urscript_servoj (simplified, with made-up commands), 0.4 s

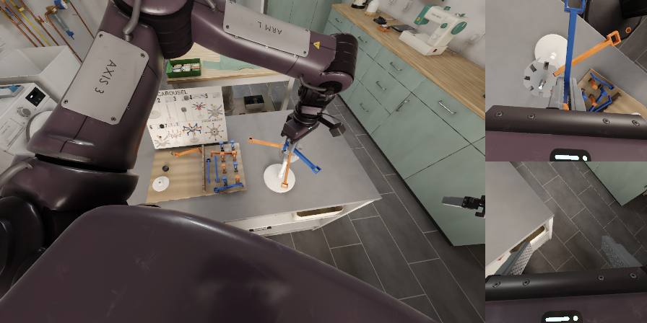R joints 27 119 -32 129 -51 -9 123, 431 -468 1223, 51 -23 -83, -12 -97 20, 110. L joints 117 6 -116 86 -69 29 49, 488 -9 1183, -2 0 -100, -86 51 2, 7. Torso joints 913. Base. Head 22 57. Camera 120 22 1610, 50 20 -84, 37 -93 0
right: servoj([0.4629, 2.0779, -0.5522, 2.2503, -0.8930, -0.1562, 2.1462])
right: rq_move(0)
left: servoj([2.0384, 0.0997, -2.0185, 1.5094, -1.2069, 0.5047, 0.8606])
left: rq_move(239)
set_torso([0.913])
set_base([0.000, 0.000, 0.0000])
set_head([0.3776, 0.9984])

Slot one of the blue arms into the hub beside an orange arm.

right: servoj([0.4633, 2.0787, -0.5456, 2.2557, -0.8988, -0.1559, 2.1521])
left: servoj([2.0176, -0.0647, -2.0625, 1.3351, -1.1641, 0.5499, 0.7179])
left: rq_move(255)
set_base([0.000, 0.000, 0.0002])
set_head([0.3805, 0.9987])
